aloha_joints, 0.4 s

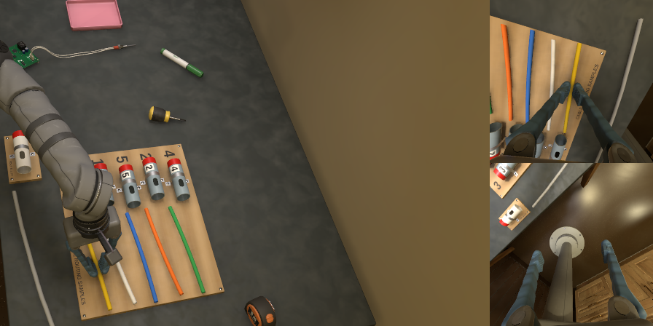R joints 104 19 -90 109 -111 110 -144, 416 0 1063, 0 0 -100, 32 -95 0, 124. L joints 73 3 -58 30 84 -97 15, 748 128 855, 14 -4 -99, -59 -81 -5, 5. Camera 1106 -354 2071, -16 59 -79, 84 50 20
[1.274, 0.058, -1.017, 0.516, 1.467, -1.702, 0.262, 0.04, 1.817, 0.336, -1.566, 1.905, -1.942, 1.917, -2.520, 1.00]

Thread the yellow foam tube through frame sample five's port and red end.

[1.237, 0.288, -0.908, 0.901, 1.550, -1.748, 0.309, 0.00, 1.818, 0.335, -1.566, 1.905, -1.942, 1.918, -2.520, 1.00]
